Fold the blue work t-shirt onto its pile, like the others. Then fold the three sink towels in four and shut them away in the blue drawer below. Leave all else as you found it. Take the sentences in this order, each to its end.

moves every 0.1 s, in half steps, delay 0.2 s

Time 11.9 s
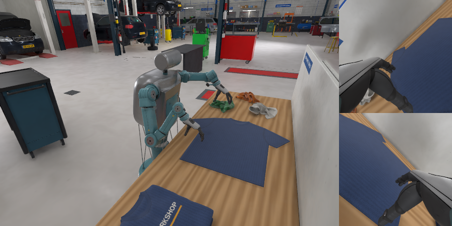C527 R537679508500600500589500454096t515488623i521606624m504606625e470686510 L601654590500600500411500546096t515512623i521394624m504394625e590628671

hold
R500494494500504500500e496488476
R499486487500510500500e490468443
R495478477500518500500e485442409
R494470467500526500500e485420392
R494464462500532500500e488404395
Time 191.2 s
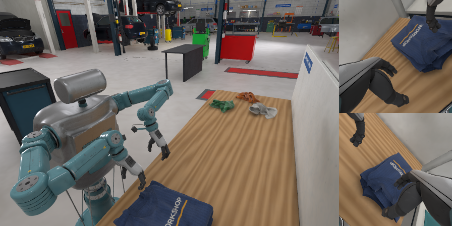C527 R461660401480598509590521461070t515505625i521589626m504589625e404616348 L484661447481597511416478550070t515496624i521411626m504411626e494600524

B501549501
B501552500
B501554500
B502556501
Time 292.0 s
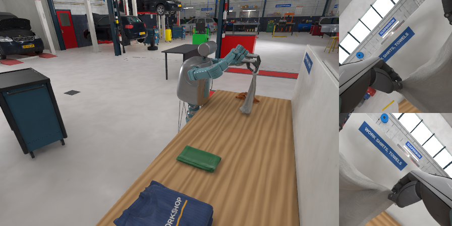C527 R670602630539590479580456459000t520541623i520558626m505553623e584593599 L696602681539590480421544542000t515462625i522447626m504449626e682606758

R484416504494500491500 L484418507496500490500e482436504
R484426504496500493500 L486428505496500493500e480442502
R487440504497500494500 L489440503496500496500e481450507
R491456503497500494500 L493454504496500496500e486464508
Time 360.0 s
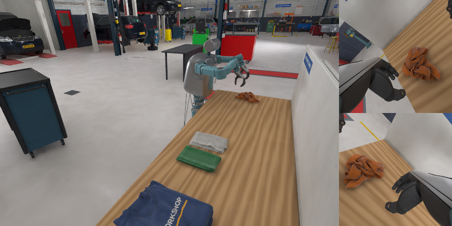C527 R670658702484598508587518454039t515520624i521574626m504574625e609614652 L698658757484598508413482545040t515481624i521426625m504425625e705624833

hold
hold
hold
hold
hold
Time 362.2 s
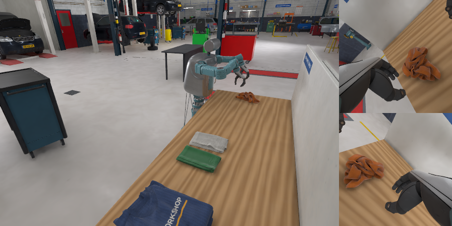C527 R670658702485598508587518454039t515520624i521574626m504574625e609614652 L699658758487599507414485549037t515479624i521428625m504427625e705625835

L511518512488524487500t501490498i500507499m500505499
L511520512488524487500t499507501i500497501m500500501
L513520510489524486500t500505501
L513522510488524484500
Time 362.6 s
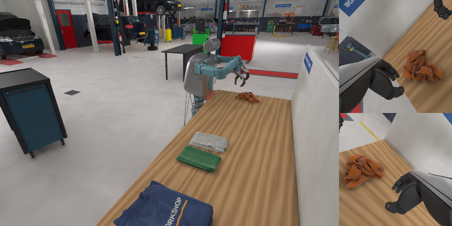C527 R670658702485598508587518454039t515520624i521574626m504574625e609614652 L702662760497600499423498564024t516471623i521433624m504430625e702629846

L511522509486526486500m500499500
L511524509488526487500
L511524509488524487500
L511526509486524486500
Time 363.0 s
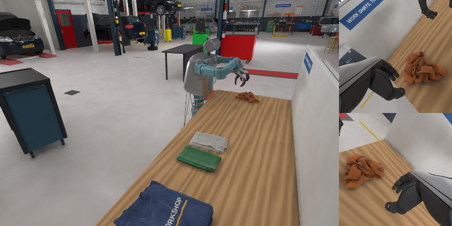C527 R670658702485598508587518454039t515520624i521574626m504574625e609614652 L705667761506599490437512577033t515477624i521429625m504429625e697632857

L511526506483524488500
L511528506482524493500
L514530506480524494500
L514530506479522493500
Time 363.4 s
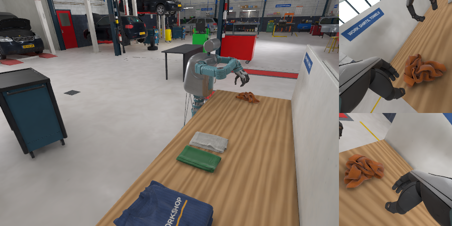C527 R670658702485598508587518454039t515520624i521574626m504574625e609614652 L707672762512597477453526584033t515477624i521429625m504429625e691634867

L514532506479522493500
L513534504479524493500
L513534504479524493500
L511534503480522494500
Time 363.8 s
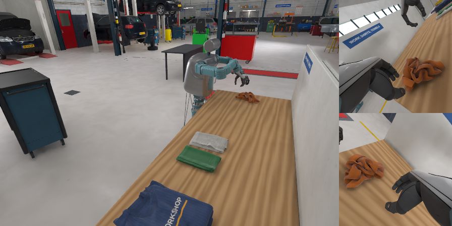C527 R670658702485598508587518454039t515520624i521574626m504574625e609614652 L710679763511591461469541586033t515477624i521429625m504429625e686635873

L511530500483518494500
L511524497485514495500
L511520500487512496500
L511518503490510496500
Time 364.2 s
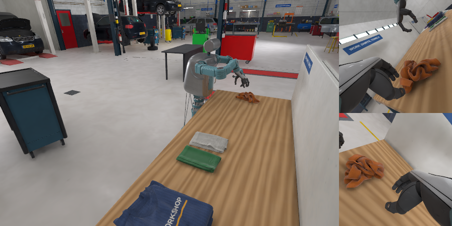C527 R670658702485598508587518454039t515520624i521574626m504574625e609614652 L712685762509585448483553583033t515477624i521429625m504429625e689630872

L503516503494510497500
hold
hold
hold
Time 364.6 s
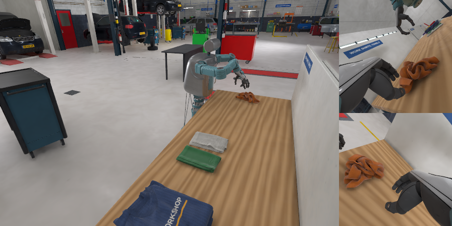C527 R670658702485598508587518454039t515520624i521574626m504574625e609614652 L714688763508582443490557581033t515477624i521429625m504429625e692625868

L500510500497500500500t500496500i500503500m500504500
L500518500494500500500t500491498i500505499m500503499
L500526497492500500500t500498500i500501500m500502500
L499530493489500500500t500495499i500503499m500502499
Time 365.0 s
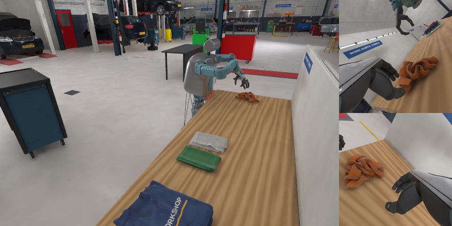C527 R670658702485598508587518454039t515520624i521574626m504574625e609614652 L714689762508581442490559580028t515474624i521431625m504431625e692626867

L500532489487500498500t501485496i499509498m500506498
L500528486487500498500t500499500i500500501m500501500
L500524483487500498500t501492498i500505499m500503499
L502522482490498498500t499510503i500495502m500497502
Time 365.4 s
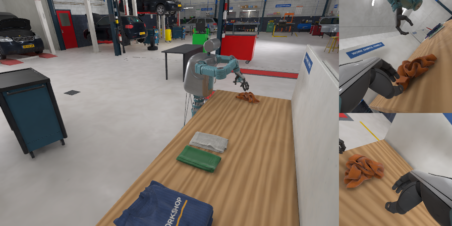C527 R670658702485598508587518454039t515520624i521574626m504574625e609614652 L714695760508575435490566575012t516464622i521438624m504435624e694633864

L502518476493500498500i500497501m500498501
L503516472494500500500
L505510468
L505506465
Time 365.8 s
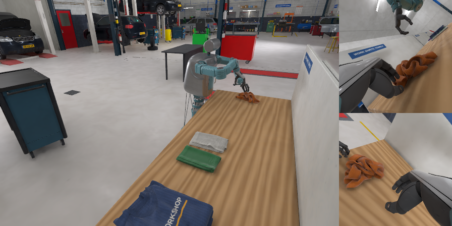C527 R670658702485598508587518454039t515520624i521574626m504574625e609614652 L714699755509571430490570570024t515472624i521433626m504433625e695638859

L505502468
L505500473
L503500477
L502500484
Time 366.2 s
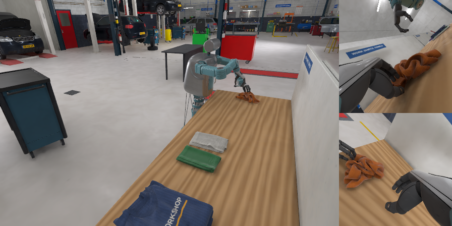C527 R670658702485598508587518454039t515520624i521574626m504574625e609614652 L715700748509571430490571570026t515473625i521433626m504432625e697641854

L500500492
hold
hold
hold
